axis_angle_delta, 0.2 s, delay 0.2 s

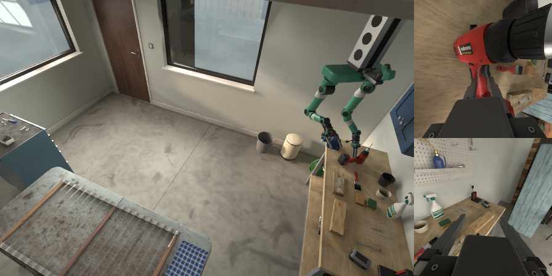R 387 -200 1320, 95 0 -31, 0 -100 0, 80. L 250 268 966, 61 -6 -79, 77 -23 60, 26. Base. Camera 1418 -1471 2569, -70 12 -70, 14 99 3

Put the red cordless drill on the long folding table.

left position: -0.4 -0.6 -0.8; rotation: 0.23 0.60 0.77 1.8; gripper: 7.0
base: 0.0 0.0 0.0
